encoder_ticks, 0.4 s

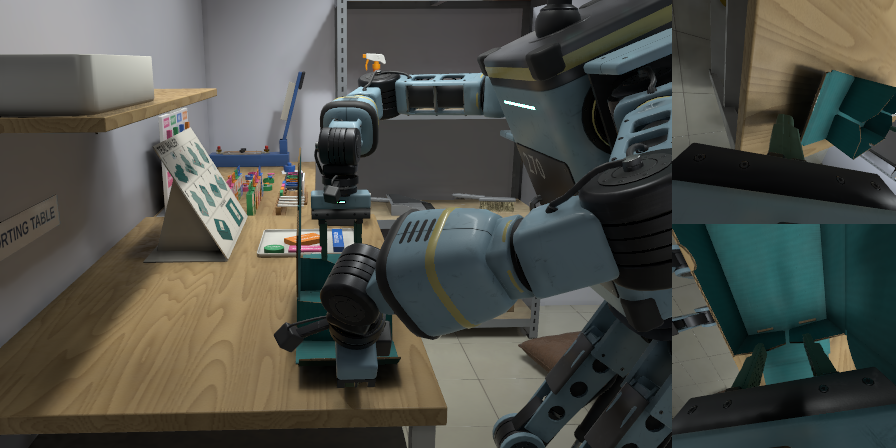R joints 116 33 -105 109 86 -75 -15, 452 -123 80, 0 1 -100, 100 3 0, 52. L joints 93 67 -93 104 -73 51 -155, 447 271 24, 2 -55 -83, 2 -83 55, 0. Torso joints 419. Base. Camera 476 1060 439, -1 -97 -25, -100 1 -1
3366,2418,850,3285,3023,1191,1875,52,3107,2809,991,3231,1219,2623,286,0,419,0,0,2048

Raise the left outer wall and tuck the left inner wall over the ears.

3358,2418,844,3284,3011,1201,1880,52,3093,2794,1019,3250,1267,2593,280,0,419,0,0,2048
